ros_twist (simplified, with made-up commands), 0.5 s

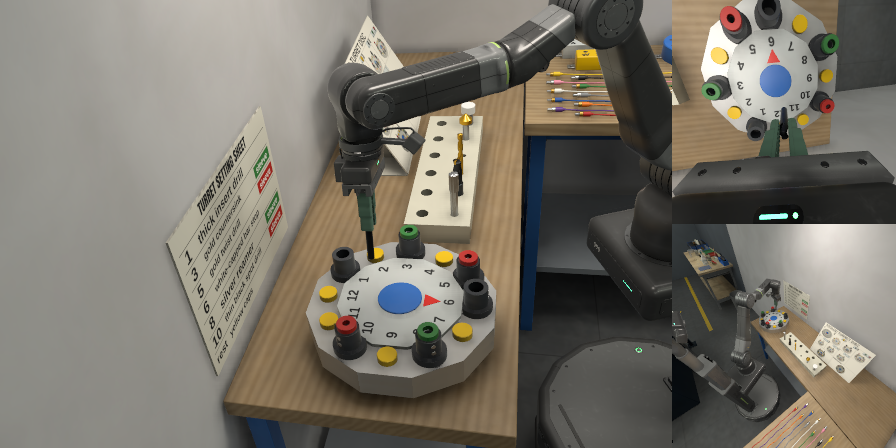R 678 69 250, 5 14 -99, 38 91 15, 11. Base. Camera 781 919 895, -5 -80 -60, -98 16 -13

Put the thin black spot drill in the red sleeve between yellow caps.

twist: {linear: {x: 0.116, y: 0.171, z: -0.047}, angular: {x: 0.04, y: -0.02, z: 0.00}}
gripper: {position: 0.000}
cmd_vel: {linear: {x: 0.000, y: 0.000}, angular: {z: 0.000}}
